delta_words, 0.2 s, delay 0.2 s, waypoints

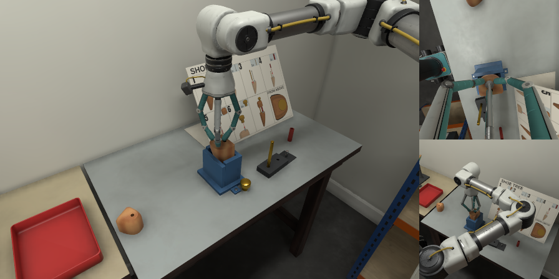R 22 423 577, 1 100 1, 8 -1 100, 24, tips 0 -19 199, 17 10 199, -14 8 199. Base. Camera 577, 0 59 81, 100 1 0

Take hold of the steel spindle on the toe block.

R up 1 ccw 37 open 2t500499500i501500500m497501500 B500500500
